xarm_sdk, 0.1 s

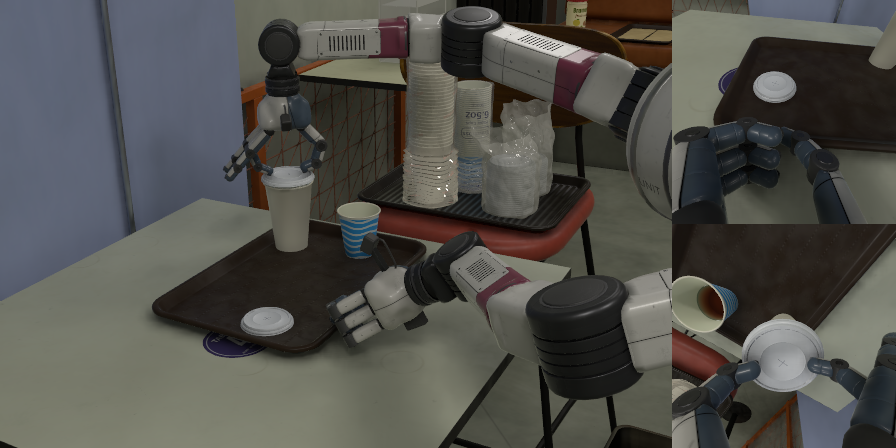R 582 -667 145, 0 0 -100, 100 -9 0, 48, tips 0 -34 129, 23 103 129, 0 32 131, -23 103 129. L 582 -321 32, 61 -60 -53, -70 -71 0, 0, tips 0 0 145, 23 -11 108, 0 -11 108, -23 -11 108. Camera 870 786 648, -23 -90 -38, -96 26 -3
right.set_servo_cartesian([582.1, -667.4, 145.4, 179.9, 0.0, 85.0])
right.set_gripper_position(322)
right.move_thumb(0.0, -33.6, 128.9)
right.move_index(23.0, 102.6, 129.2)
right.move_middle(0.0, 31.8, 130.9)
right.move_ring(-23.0, 102.7, 129.1)
left.set_servo_cartesian([582.3, -320.8, 32.3, -179.7, -58.3, -44.9])
left.set_gripper_position(0)
left.move_thumb(0.0, -0.2, 144.8)
left.move_index(23.0, -11.1, 108.1)
left.move_middle(0.0, -11.2, 108.3)
left.move_ring(-23.0, -11.0, 108.1)

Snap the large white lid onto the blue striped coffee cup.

right.set_servo_cartesian([582.2, -668.8, 137.0, 179.9, 0.1, 84.9])
right.set_gripper_position(324)
right.move_thumb(0.0, -33.6, 129.7)
right.move_middle(0.0, 32.0, 131.0)
right.move_ring(-23.0, 101.9, 129.5)
left.set_servo_cartesian([583.5, -321.1, 26.7, -179.9, -57.8, -44.8])
left.move_thumb(0.0, 5.5, 147.7)
left.move_index(23.0, -10.9, 107.9)
left.move_middle(0.0, -11.8, 108.9)
left.move_ring(-23.0, -11.1, 108.0)
